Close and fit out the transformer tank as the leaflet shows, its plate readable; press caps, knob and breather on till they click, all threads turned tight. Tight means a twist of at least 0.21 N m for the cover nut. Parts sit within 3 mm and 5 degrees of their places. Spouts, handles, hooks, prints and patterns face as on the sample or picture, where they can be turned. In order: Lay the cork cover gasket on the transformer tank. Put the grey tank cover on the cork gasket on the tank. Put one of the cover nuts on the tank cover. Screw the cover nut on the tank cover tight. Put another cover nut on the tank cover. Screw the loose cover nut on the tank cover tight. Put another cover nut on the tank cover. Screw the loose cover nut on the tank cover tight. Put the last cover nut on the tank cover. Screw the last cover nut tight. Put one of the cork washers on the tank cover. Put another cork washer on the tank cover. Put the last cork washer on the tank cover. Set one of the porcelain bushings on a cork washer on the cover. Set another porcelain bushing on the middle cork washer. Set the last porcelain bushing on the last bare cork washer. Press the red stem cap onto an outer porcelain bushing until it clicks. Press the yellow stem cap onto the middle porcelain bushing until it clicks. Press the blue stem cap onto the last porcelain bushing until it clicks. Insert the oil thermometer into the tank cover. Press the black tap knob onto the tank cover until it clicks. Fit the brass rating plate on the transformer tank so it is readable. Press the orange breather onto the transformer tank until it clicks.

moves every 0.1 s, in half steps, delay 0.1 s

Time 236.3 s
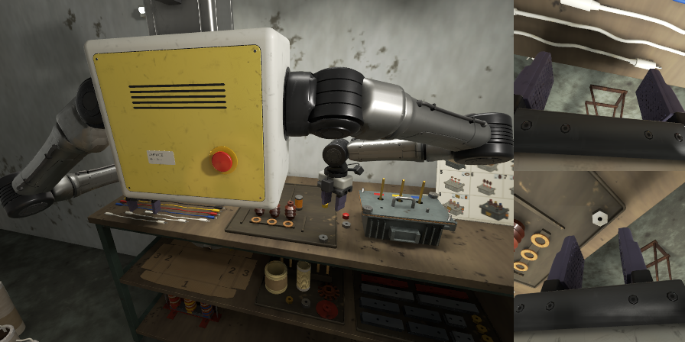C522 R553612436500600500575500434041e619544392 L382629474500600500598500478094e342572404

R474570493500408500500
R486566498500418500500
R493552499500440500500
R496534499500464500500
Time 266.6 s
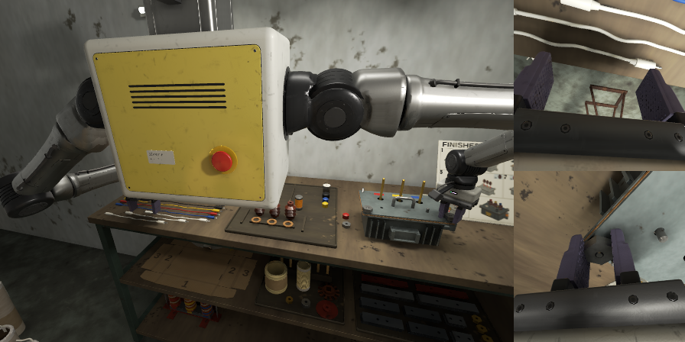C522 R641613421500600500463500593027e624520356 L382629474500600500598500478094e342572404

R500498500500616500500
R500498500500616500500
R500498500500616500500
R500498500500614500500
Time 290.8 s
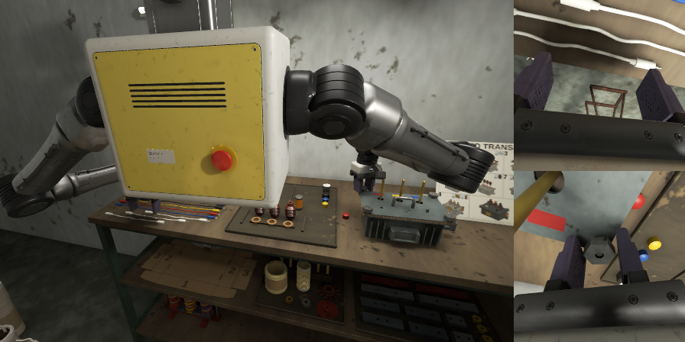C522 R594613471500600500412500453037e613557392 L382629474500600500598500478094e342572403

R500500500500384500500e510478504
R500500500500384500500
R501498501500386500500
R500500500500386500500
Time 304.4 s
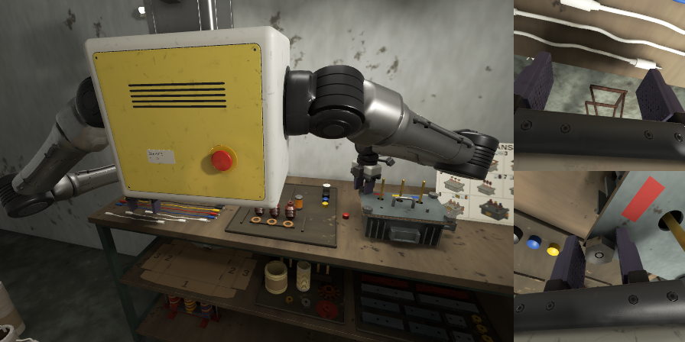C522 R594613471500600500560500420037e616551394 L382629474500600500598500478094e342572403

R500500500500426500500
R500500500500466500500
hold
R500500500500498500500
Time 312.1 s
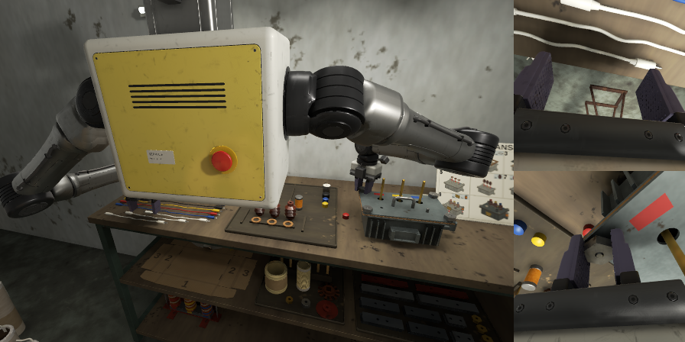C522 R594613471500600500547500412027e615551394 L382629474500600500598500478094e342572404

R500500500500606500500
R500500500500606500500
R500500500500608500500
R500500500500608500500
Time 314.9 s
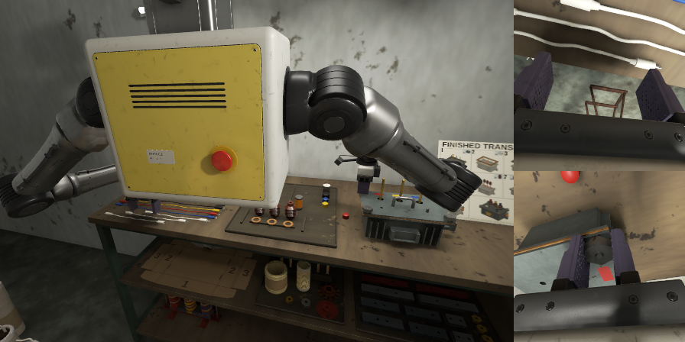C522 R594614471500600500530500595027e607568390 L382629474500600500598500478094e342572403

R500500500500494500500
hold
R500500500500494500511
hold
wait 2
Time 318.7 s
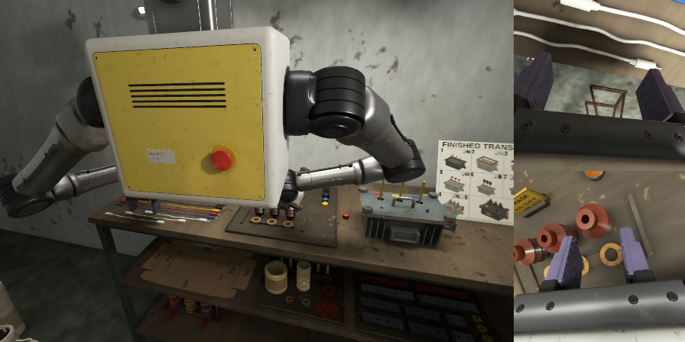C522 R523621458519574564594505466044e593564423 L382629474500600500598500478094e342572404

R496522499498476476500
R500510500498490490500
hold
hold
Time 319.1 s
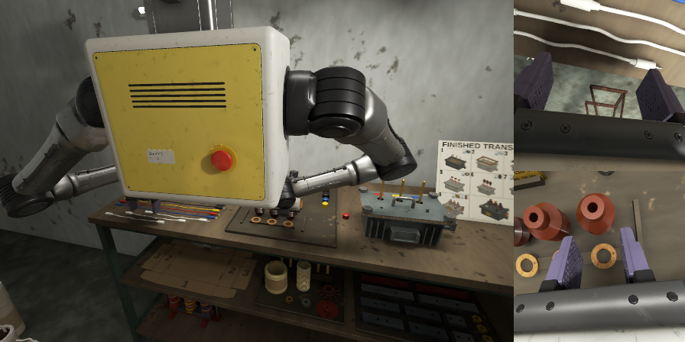C522 R523623458520573565596498473044e591564425 L382629474500600500598500478094e342572403

R500514500500502503500
R499530499500504503500
R499540499500504503500
R497542500
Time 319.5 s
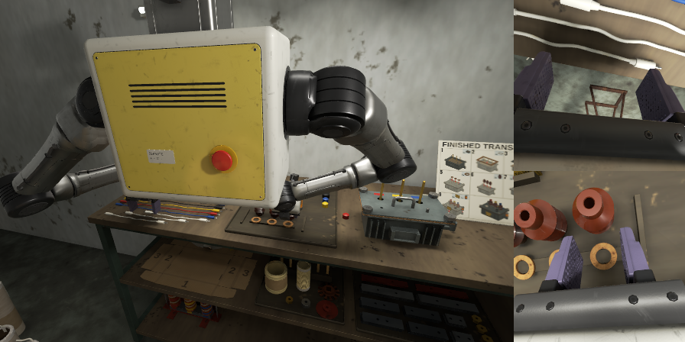C522 R522629458520573565596499471044e590567424 L382629474500600500598500478094e342572403

R500536500
R500524500
R500512500
hold
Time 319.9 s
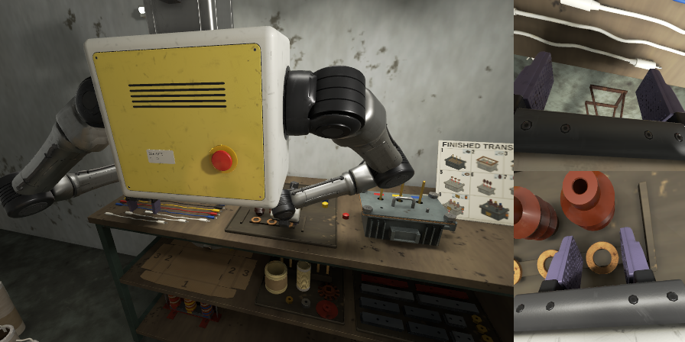C522 R522634458520573565596500471044e589570423 L382629474500600500598500478094e342572403

hold
R500500500500500500491
hold
hold
hold
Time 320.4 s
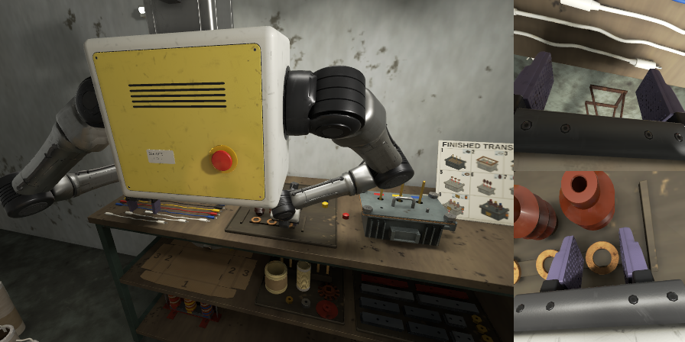C522 R522635458520573565596500471038e588570423 L382629474500600500598500478094e342572403

hold
hold
R501484501501500501497
R503466500501500501497
R513444501
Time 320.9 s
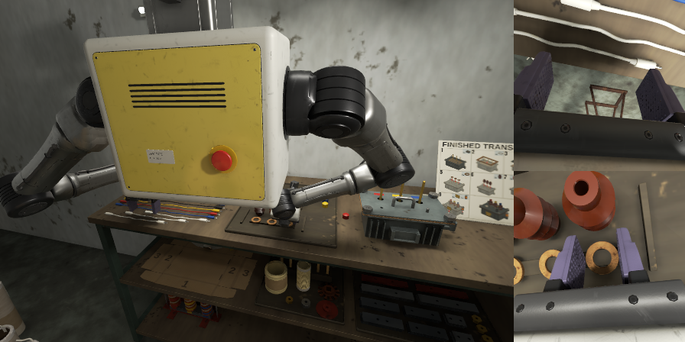C522 R523631458520573565596501471037e590568423 L382629474500600500598500478094e342572403

R524428500499502499500e531458504
R545420501499508499500e544446497
R562424500497512500500
R578436501499516501500
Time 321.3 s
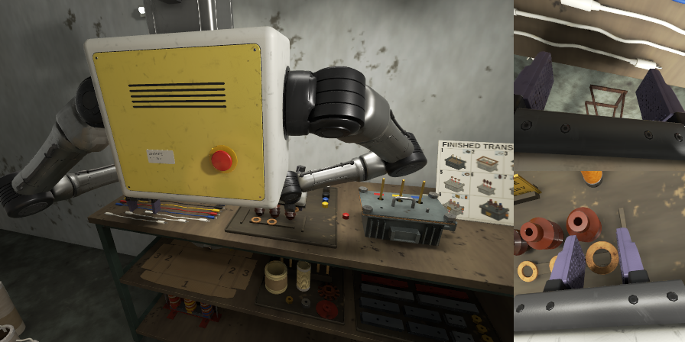C522 R531615459523574563594500466037e599558421 L382629474500600500598500478094e342572403

R586446501500516500500
R592454500499516499500
R593460499499516499500
R595464500500516500500
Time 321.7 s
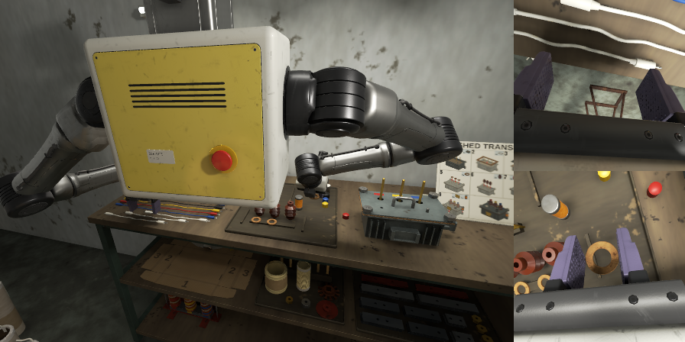C522 R554603458531574559589500454037e612546409 L382629474500600500598500478094e342572403

R596466502500516500500
R598466500499518499500
R598464500500518497500
R598466500501516499500
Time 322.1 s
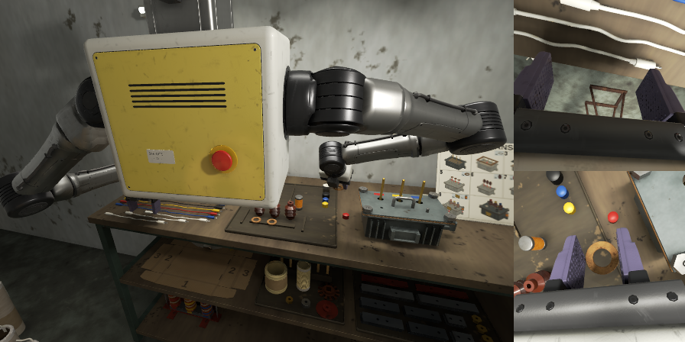C522 R572597459538574555583499444037e621535394 L382629474500600500598500478094e342572403

R596466502501516499500
R596464499500516497500
R595464500500516497500
R592468500501516499500
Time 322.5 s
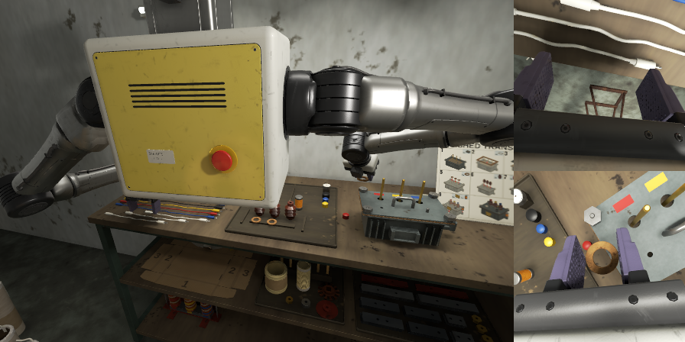C522 R596588459546574550574498433037e624527379 L382629474500600500598500478094e342572403

R584474501501514499500
R555492499500510500500
R530508500500506500500
R511512500
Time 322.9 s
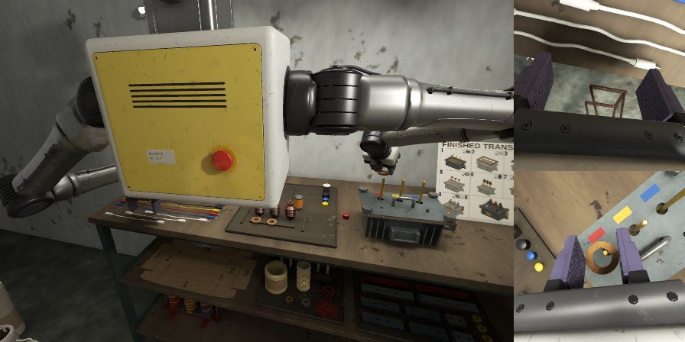C522 R606587459549573547570498429037e625524373 L382629474500600500598500478094e342572403

R503506500501502499500
hold
hold
R500512500499502501500
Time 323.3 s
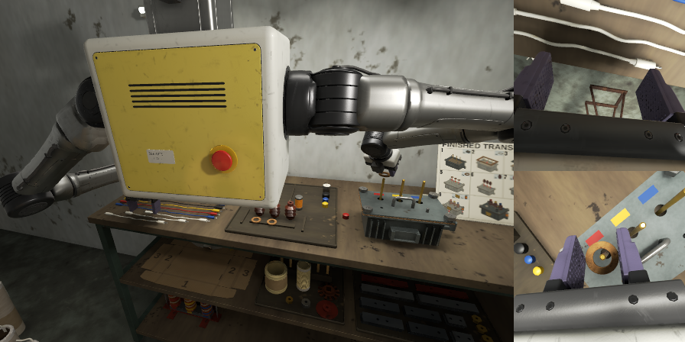C522 R607588459550573547569498428037e625525373 L382629474500600500598500478094e342572403

R500526500500504503500e499504513
R499540501e499508516
R499550501e498512520
R500560500
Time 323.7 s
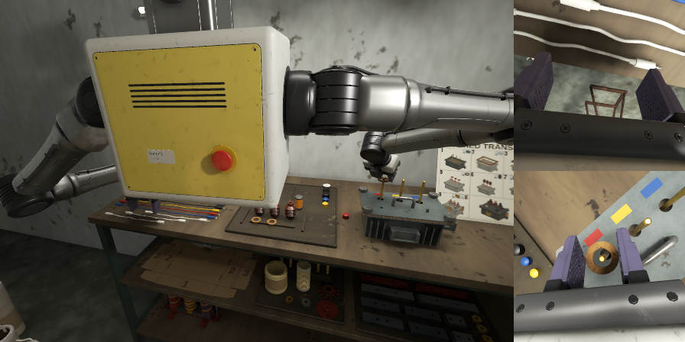C522 R607596459550574546568499427037e625526377 L382629474500600500598500478094e342572403

R500560500
R500552500
R499542499
R499532499
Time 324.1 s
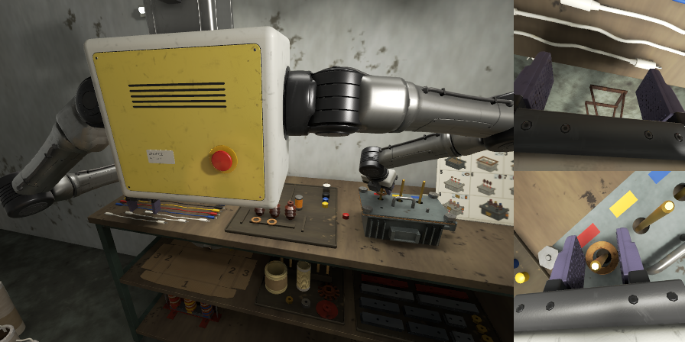C522 R607607459550573546568499427037e624531381 L382629474500600500598500478094e342572403

R500524500
R500512500
hold
hold
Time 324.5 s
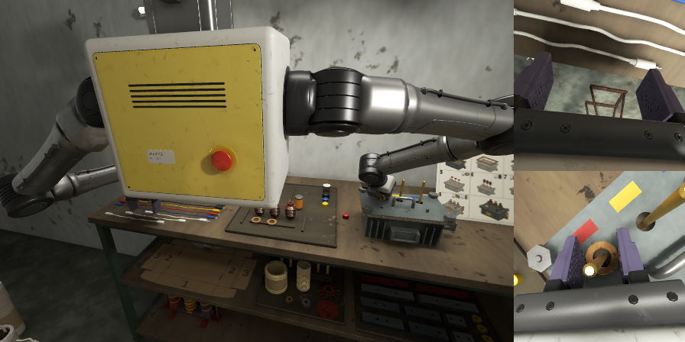C522 R607610459550574546568499427037e623532382 L382629474500600500598500478094e342572403

hold
R503500500
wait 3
R500500500500500500510
hold
hold
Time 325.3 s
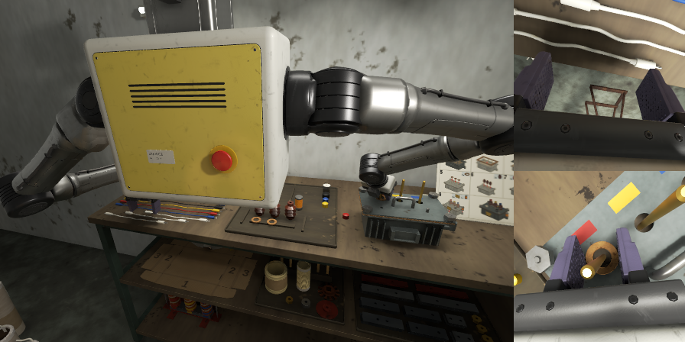C522 R607610459550574546568499427037e623532381 L382629474500600500598500478094e342572403

hold
hold
hold
R500490500
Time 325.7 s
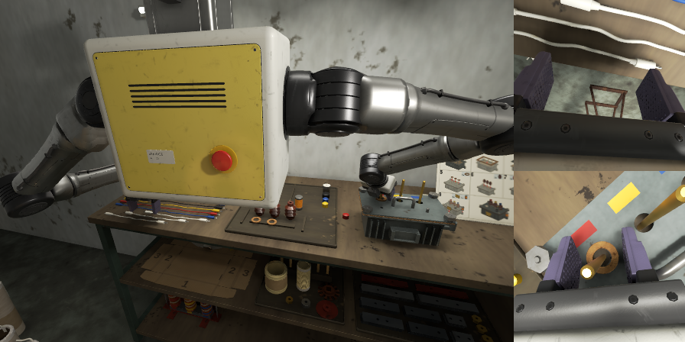C522 R607610459550574546568499427047e623532381 L382629474500600500598500478094e342572403

R500476500
R500454500
R499432499
R494416500
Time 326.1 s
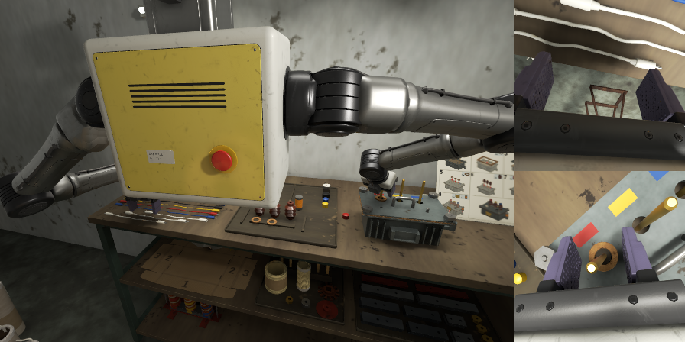C522 R607603459550573546568499427047e624528378 L382629474500600500598500478094e342572403

R485412502500498500500
R459438503500494500500
R427486503500490500500
R405522506499486501500e491522560
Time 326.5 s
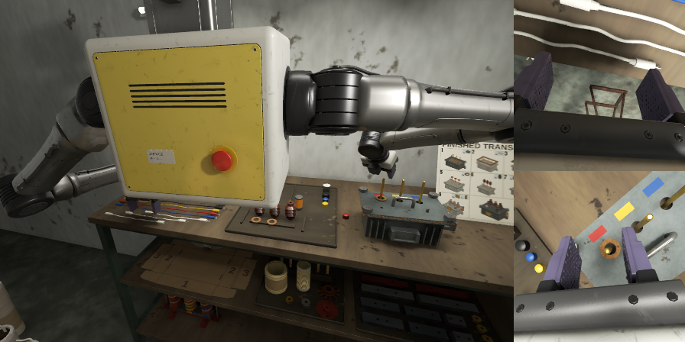C522 R598588459548574548571499430047e625526378 L382629474500600500598500478094e342572403

R400534506499486501500e488526573
R403534506500486500500
R404536504500486500500
R401536504499486501500
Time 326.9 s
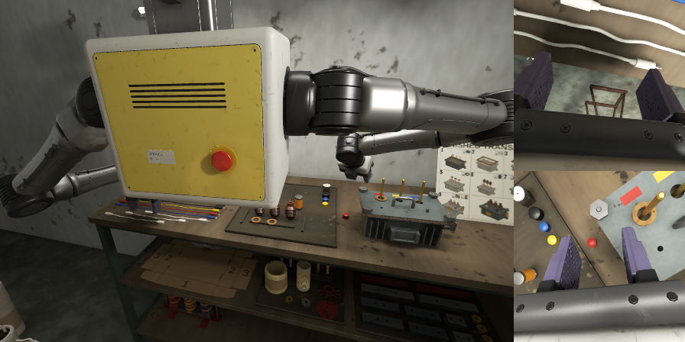C522 R577596460542574552578499438047e621533394 L382629474500600500598500478094e342572404

R401536504499486501500
R401536504500486500500
R402536503500486500500e452546578
R402536503499486499500
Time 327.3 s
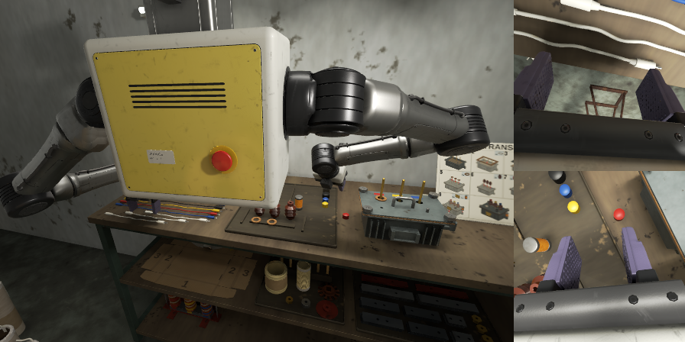C522 R558603461537574556584499445047e612544410 L382629474500600500598500478094e342572404

R403534506500486500500
R401534504500486500500
R404534504500486500500
R401534504500486500500
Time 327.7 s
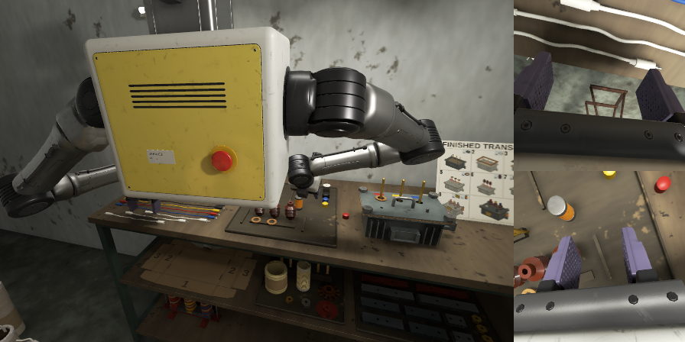C522 R536610462532574559589499454047e598556424 L382629474500600500598500478094e342572404

R401534504501486499500
R407534504501486499500
R411534502500486500500
R432532503500488500500
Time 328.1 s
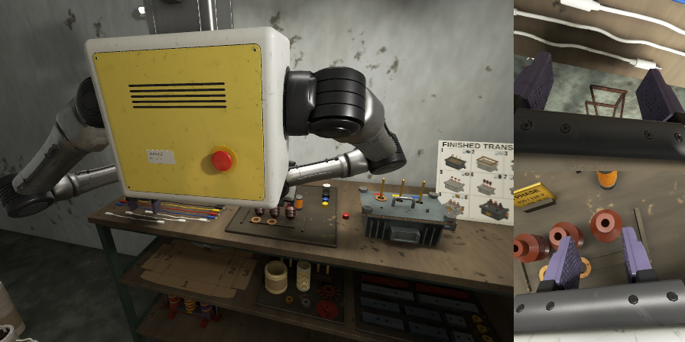C522 R513619463525573563594498465047e581566433 L382629474500600500598500478094e342572404

R460532502500492500500
R486524501
hold
R500502500
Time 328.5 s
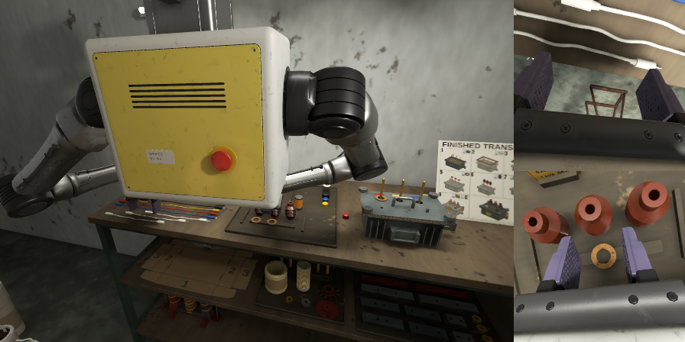C522 R508623463523573564595498468047e576569434 L382629474500600500598500478094e342572403

hold
R500500500
R500508500501500501497
R500520500
R500532500501502501500e493510496
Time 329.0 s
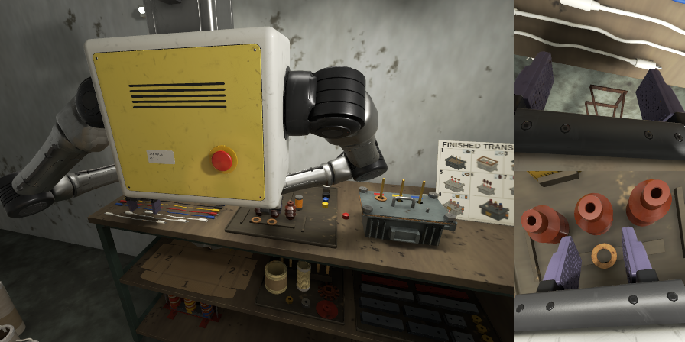C522 R508625463523573564595499468047e576570434 L382629474500600500598500478094e342572403

R497540500e490512496
R497540500500502503500
R500532500
R501518499
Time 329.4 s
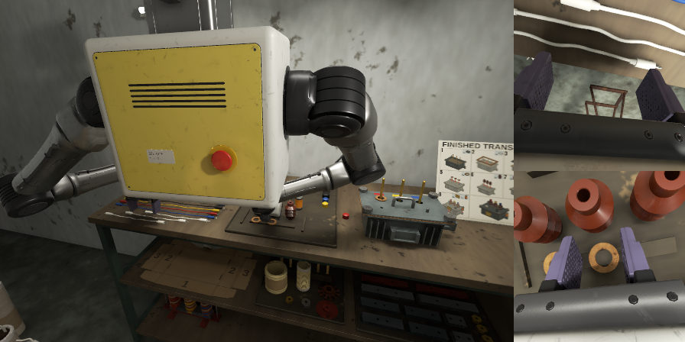C522 R507633463523573564594500467044e574573432 L382629474500600500598500478094e342572403

R500508500
R500502500
hold
R500500500500500500490
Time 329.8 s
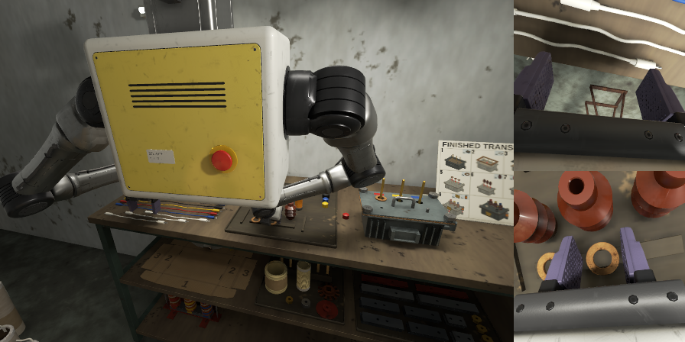C522 R508634463522573564594500467044e574573432 L382629474500600500598500478094e342572403

R500500500
hold
hold
hold
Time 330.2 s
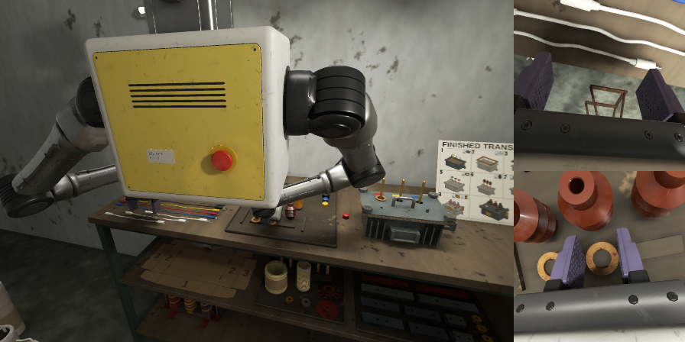C522 R508634463522573564594500467037e574573432 L382629474500600500598500478094e342572403

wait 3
R501482501
R504462501
R514436499
R525418499
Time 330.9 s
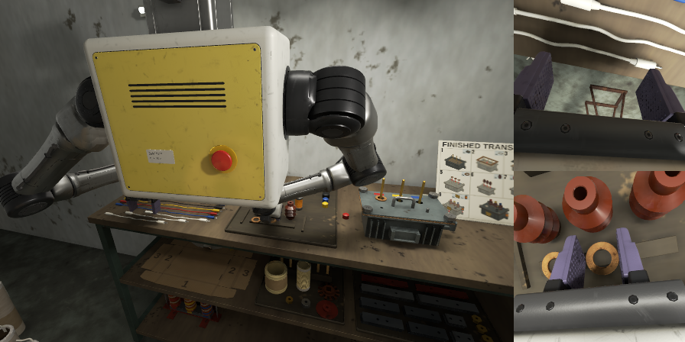C522 R509627463522573564594500467037e577570433 L382629474500600500598500478094e342572403

R545414498
R565420497
R583430495500500497500
R592442495e587430461
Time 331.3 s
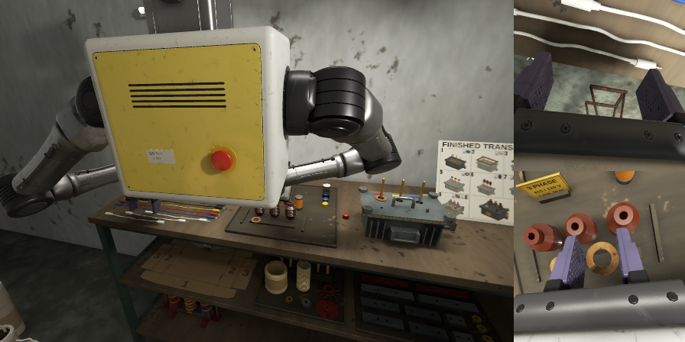C522 R519611462522573564594500467037e591558430 L382629474500600500598500478094e342572403

R597454494e588430445
R600462494500500500500e587432428
R603468491
R604470493
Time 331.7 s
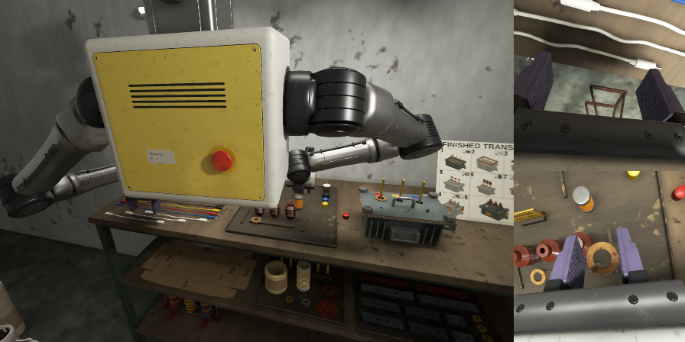C522 R541601461523573564595500467037e610543415 L382629474500600500598500478094e342572403

R604472493
R606472494
R604474493
R604474493499498499500
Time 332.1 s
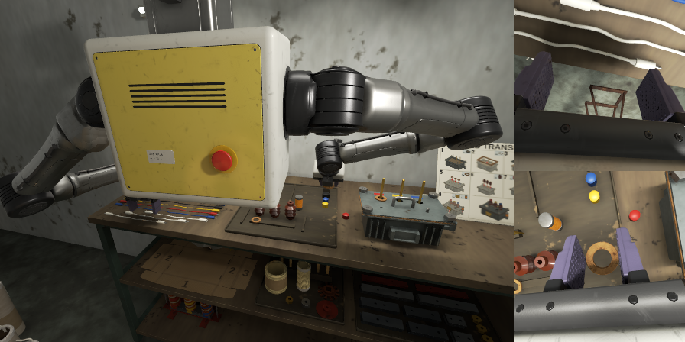C522 R564595459523573564595499467037e622531391 L382629474500600500598500478094e342572403

R604472493
R606472494501500499500
R606474494
R606474494
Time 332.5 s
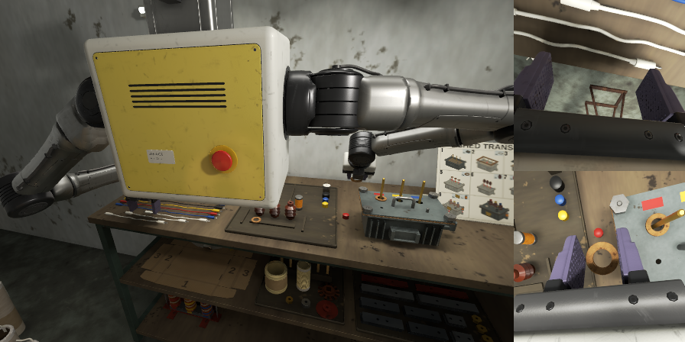C522 R589588458523573564595499468037e625523369 L382629474500600500598500478094e342572403

R604472493
R603474494
R600484494
R592496495
